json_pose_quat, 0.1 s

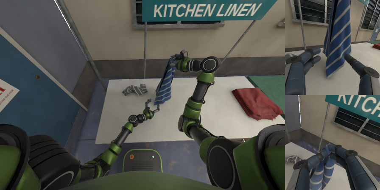R 666 -210 1301, 93 25 -27, 34 -85 39, 0, tips 0 -17 142, 12 -4 144, -12 -4 143. L 518 -101 970, 88 -47 -4, -47 -88 0, 60, tips 0 39 146, 12 -38 147, -12 -37 147. Base. Head 0 55. Camera 106 -1 1678, 57 0 -82, 0 -100 0
{"right": {"position": [0.666, -0.210, 1.301], "rotation": [0.049, 0.752, 0.265, 0.601], "gripper": 0.000, "thumb": [0.000, -0.017, 0.142], "index": [0.012, -0.004, 0.144], "middle": [-0.012, -0.004, 0.143]}, "left": {"position": [0.518, -0.101, 0.970], "rotation": [0.168, 0.700, -0.175, 0.672], "gripper": 0.060, "thumb": [0.000, 0.039, 0.146], "index": [0.012, -0.038, 0.147], "middle": [-0.012, -0.037, 0.147]}, "base": [0.000, 0.000, 0.000], "head": [0.000, 0.960]}

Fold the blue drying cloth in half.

{"right": {"position": [0.666, -0.207, 1.305], "rotation": [0.047, 0.750, 0.268, 0.603], "thumb": [0.000, 0.006, 0.130], "index": [0.012, -0.023, 0.131], "middle": [-0.012, -0.022, 0.132]}, "left": {"position": [0.522, -0.101, 0.970], "rotation": [0.168, 0.700, -0.174, 0.672], "thumb": [0.000, 0.040, 0.146], "middle": [-0.012, -0.038, 0.147]}, "head": [-0.001, 0.957]}
